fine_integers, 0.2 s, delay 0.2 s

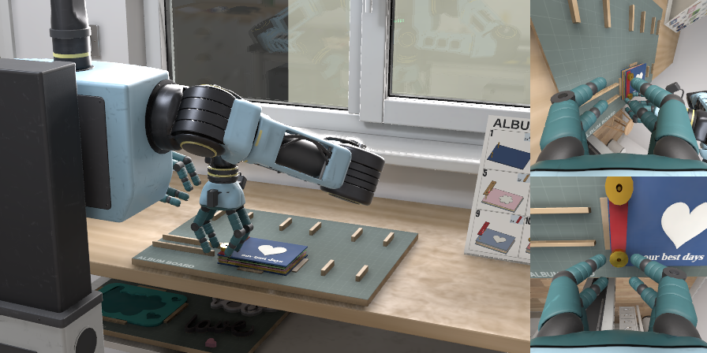R 310 -134 857, -7 0 -100, 0 -100 0, 31, tips 19 -24 131, 19 23 131, -19 23 131, -19 -24 131. L 427 13 916, 3 -78 -62, -3 -62 78, 31, tips 19 23 131, 19 -24 131, -19 -24 131, -19 24 131. Base. Camera -1130 -885 1513, 87 40 -30, 41 -91 -1
30964,-13425,85684,-31372,-16,1164,3112,1852,-2391,13104,1857,2341,13111,-1857,2340,13078,-1857,-2369,13081,42744,1262,91609,22414,-170,549,3105,1862,2340,13116,1857,-2385,13136,-1857,-2367,13102,-1857,2401,13114,0,0,0

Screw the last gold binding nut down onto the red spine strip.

31901,-15022,85660,-27258,-16293,1032,3164,1852,-2453,13082,1857,2385,13090,-1857,2277,13081,-1857,-2379,13075,42733,1267,91613,22412,-172,549,3127,1862,2403,13148,1857,-2429,13166,-1857,-2444,13129,-1857,2416,13141,6,-7,0
